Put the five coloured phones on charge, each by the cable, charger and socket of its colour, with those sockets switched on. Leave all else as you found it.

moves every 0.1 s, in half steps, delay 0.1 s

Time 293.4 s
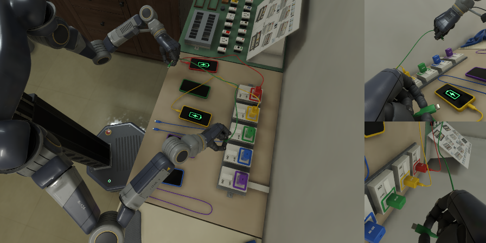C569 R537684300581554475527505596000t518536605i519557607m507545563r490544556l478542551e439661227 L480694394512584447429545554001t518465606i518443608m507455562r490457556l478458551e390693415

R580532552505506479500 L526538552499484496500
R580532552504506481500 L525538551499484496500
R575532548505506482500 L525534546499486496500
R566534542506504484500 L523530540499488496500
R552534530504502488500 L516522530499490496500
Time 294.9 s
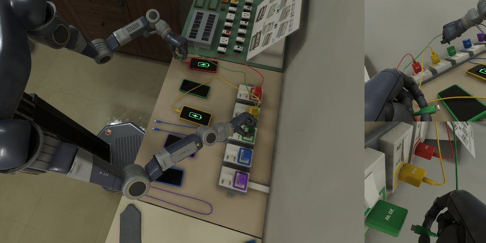C569 R568701317589536472532494594000t518536606i520557608m507545561r490544555l477543550e451676263 L490708412526581448422550539001t517465606i518443608m507455562r490457556l478458551e392693415

hold
hold
hold
hold
R498498497 L498498497
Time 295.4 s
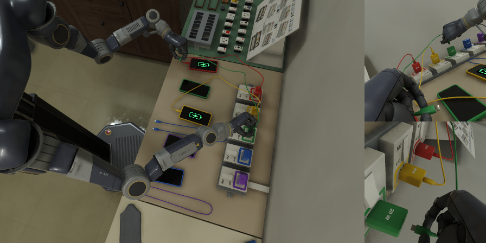C569 R568701317589536472532494594000t518536606i520557608m507545561r490544555l477543550e451676263 L490708412526581448422550539001t517465606i518443608m507455562r490457556l478458551e392693415

hold
hold
hold
R499502498502498496500
R500506500504496492500
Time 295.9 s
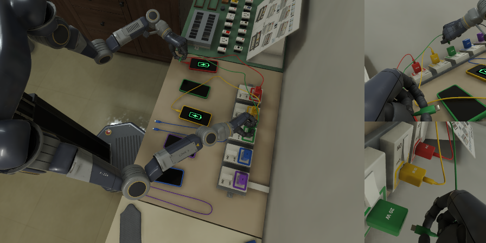C569 R568701317589536472532494595000t518536606i520557608m507545561r490544555l477543550e451676263 L490708412526581448422550539001t517465606i518443608m507455562r490457556l478458551e392693415

R497510499504494492500
R497508499504494492500
R499506498
hold
R497498499 Lt500489494i503512492
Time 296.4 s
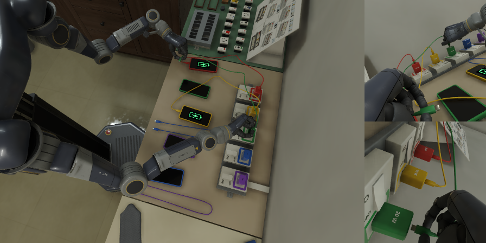C569 R568703318592531477528489595000t518536606i520557608m507545561r490544555l477543550e447680266 L490708412526581448422550539001t517465606i518443608m507455562r490457556l478458551e392693415

hold
hold
hold
hold
R497500499t503510495m500500501r500500501l501499501
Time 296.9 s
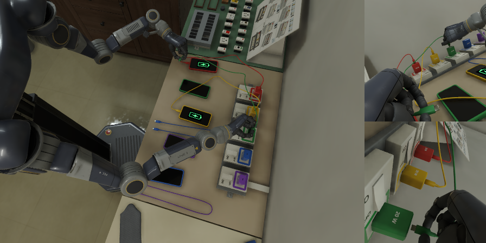C569 R568703318592531477528490595000t518536606i520557608m507545561r490544555l477543550e447680266 L490708412526581448422550539001t516465606i519443608m507455562r490457556l478458551e392693415

hold
R496502498501500502500
R498502497
R499502498
R499506498
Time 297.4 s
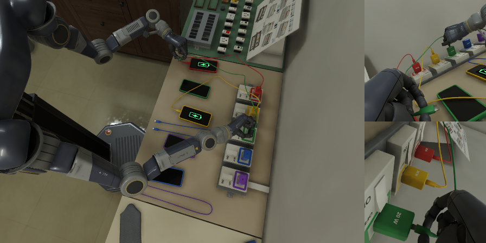C569 R568704318592532477528489595001t519536606i520557608m507545562r490544556l478542551e447680266 L490708412526581448422550539001t516465606i519444608m507455562r490457556l478458551e392693415

R498510497t502511494i501489493
R499510496t502514493i501487492
R499512496498502501500t503516491i502485490
Rt503518489i501483488
Rt504520487i503482487
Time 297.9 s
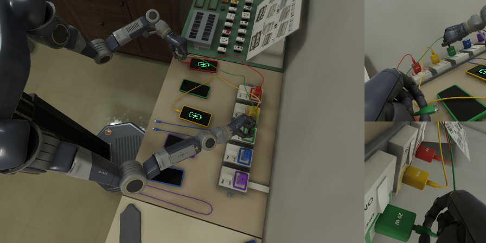C569 R568705318592532476528489595000t518536605i519556607m507545562r490544556l478542551e447680267 L490708412526581448422550539001t516465606i519444608m507455562r490457556l478458551e392693415

Rt505522486i505481487
hold
hold
hold
hold
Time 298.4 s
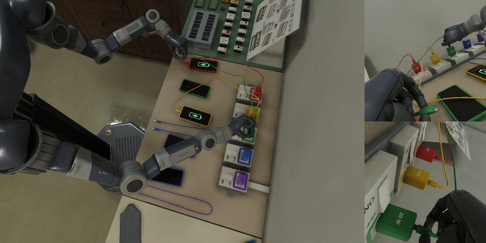C569 R568705318592532476528490595000t518536605i519556606m507545562r490544556l478542551e447680267 L490708412526581448422550539001t516465606i519444608m507455562r490457556l478458551e392693415

hold
hold
R498506497
R498502497
R499500498
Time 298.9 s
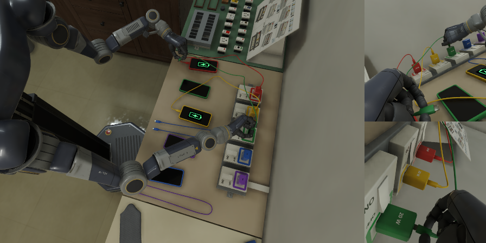C569 R568704318592532476528490595000t518536605i519556606m507545562r490544556l478542551e447680267 L490708412526581448422550539001t516465606i519444608m507455562r490457556l478458551e392693415

R497496499 Li502511494
R497492499
R497490499
Rt502519488i503484490r500500499
Rt501514492i502488494m500501499r499501498l500501499
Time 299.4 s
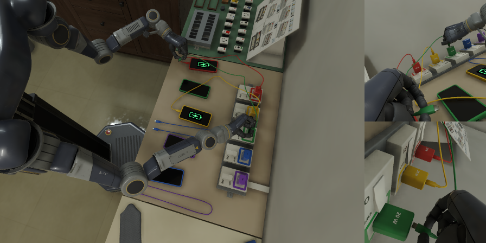C569 R568703318592532476529490595000t520536605i519556606m507545562r490544556l478542551e448679266 L490708412526581448422550539001t516465606i519444608m507455562r490457556l478458551e392693415

Rt501510495i502492496
Rm500500499r500500499
Ri499490495m500499500r500499500
hold
hold
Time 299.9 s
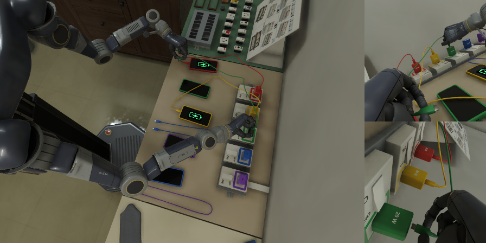C569 R568703318592532476529490595000t519536606i520557608m507545562r490543555l478543550e448679266 L490708412526581448422550539001t516465606i519444608m507455562r490457556l478458551e392693415

hold
hold
hold
hold
hold
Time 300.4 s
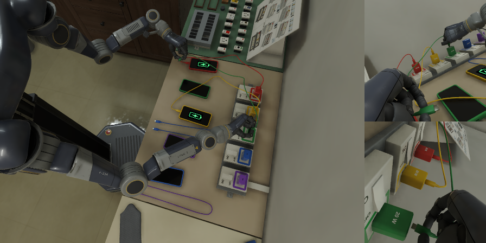C569 R568703318592532476529490595000t519536606i519557608m507545562r490543555l478543550e448679266 L490708412526581448422550539001t516465606i519444608m507455562r490457556l478458551e392693415

hold
hold
hold
hold
hold
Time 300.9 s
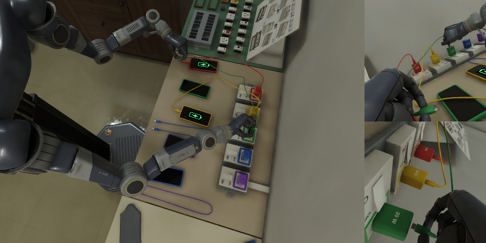C569 R568703318592532476529490595000t519536606i519557608m507545562r490543555l478543550e448679266 L490708412526581448422550539001t516465606i519444608m507455562r490457556l478458551e392693415

hold
hold
hold
hold
hold
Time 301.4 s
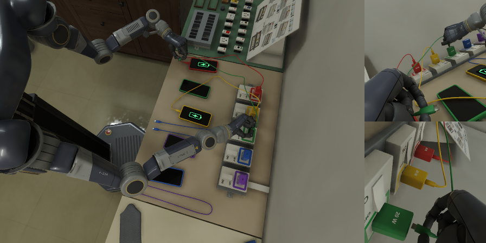C569 R568703318592532476529490595000t519536606i519557608m507545562r490543555l478543550e448679266 L490708412526581448422550539001t516465606i519444608m507455562r490457556l478458551e392693415

hold
hold
R499498498497498499500
R499496498493498500500
R498494497487498499500
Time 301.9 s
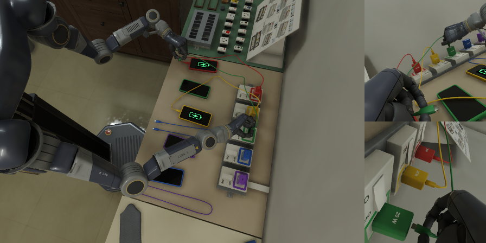C569 R568703318592532476528492596000t519536606i519557608m507545562r490543555l478543550e448679265 L490708412526581448422550539001t516465606i519444608m507455562r490457556l478458551e392693415

R497496499486498497500
R499500498490500500500
R497502499t501509495i501490494m500500501r500500501l501499501
hold
R499498498500500500500
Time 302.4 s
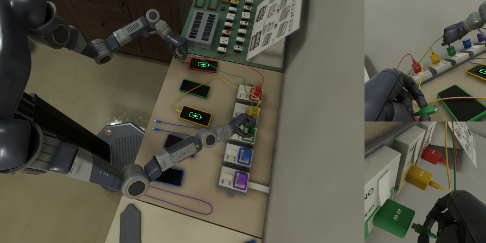C569 R568703318592529474527500596000t519536606i518557607m506545562r490543556l478542551e449677264 L490708412526581448422550539001t516465606i519444608m507455562r490457556l478458551e392693415

hold
hold
hold
hold
hold
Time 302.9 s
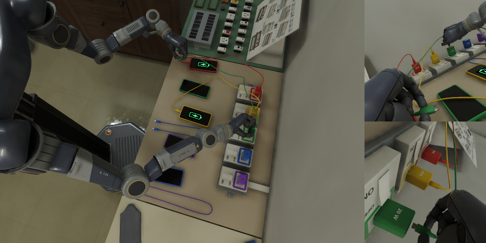C569 R568703318592529474527500596000t519536605i518557607m506545563r490543556l478542551e450677264 L490708412526581448422550539001t516465606i519444608m507455562r490457556l478458551e392693415

R496498498498500501500
R496500498
R499500498497500502500
R498502501495498503500
R499500498
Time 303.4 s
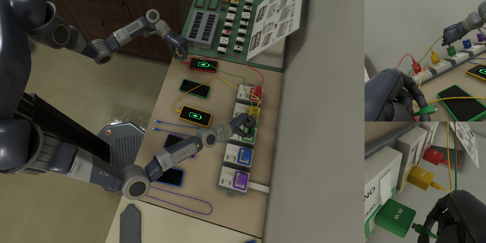C569 R568703318592530474527502596000t519536605i518557607m506545563r490543556l478542551e451676263 L490708412526581448422550539001t516465606i519444608m507455562r490457556l478458551e392693415

R498500497498500501500
R497502499498500501500
R497504499
R499506498
R498508497
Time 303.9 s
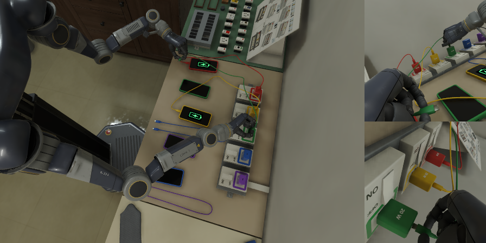C569 R568704318592530474526504596000t519536605i519557607m506545563r490543556l478542551e452674262 L490708412526581448422550539001t516465606i519444608m507455562r490457556l478458551e392693415

R498508497t501512495i503488493
R499510496t501514493i503486491
Rt502516491i504484489
Rt503519489i504482487
Rt504521487i505481486
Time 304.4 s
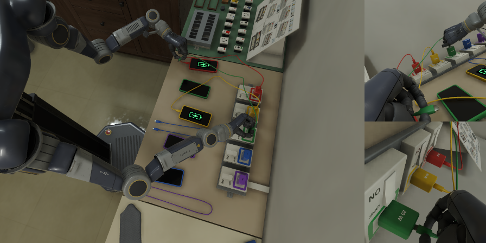C569 R568705318592530474526504597000t517536605i519557606m506545563r490543556l478542551e452674263 L490708412526581448422550539001t516465606i519444608m507455562r490457556l478458551e392693415

Ri505480486
hold
hold
hold
R499508496501500502500 Lt503489494
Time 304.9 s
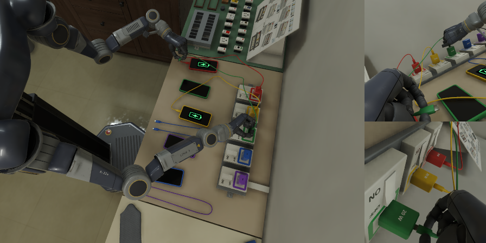C569 R568705318592530474526504597000t517536605i519557606m506545563r490543556l478542551e452674263 L490708412526581448422550539001t516465606i519444608m507455562r490457556l478458551e392693415

R499508496504500502500
R498508497509504499500
R498508497510508493500
R498508497508510490500
R497510495504508492500
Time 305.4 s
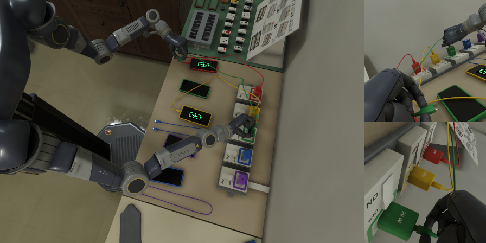C569 R568705318592529472530496595000t517536606i519556606m506545563r490543556l478542551e447681270 L490708412526581448422550539001t516465606i519443608m507455562r490457556l478458551e392693415

R497508495499502498500t505522486
R498508494498498504500
R498510494499498506500
hold
hold
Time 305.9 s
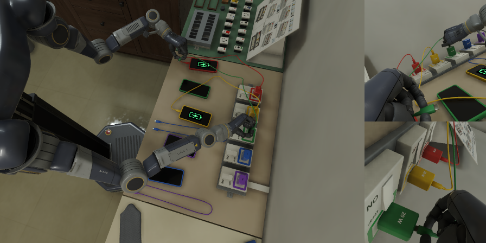C569 R568705318591529472530497595000t516536605i519556606m506545563r490543556l478542551e447680269 L490708412526581448422550539001t516465606i519443608m507455562r490457556l478458551e392693415

R498510494
hold
hold
R497510492504500499500
R497512492508500497500
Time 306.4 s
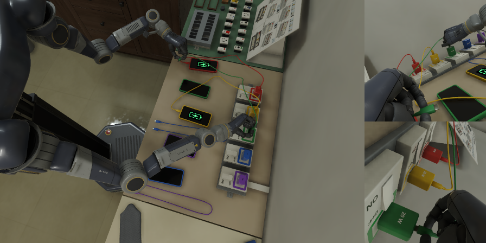C569 R568705318591530473530497595000t516536605i519556606m506545563r490543556l478542551e448680268 L490708412526581448422550539001t516465606i519443608m507455562r490457556l478458551e392693415

R499514491509500499500
R499514491508500502500
R499516491506502501500
R497516492503502498500
R495516493501502494500
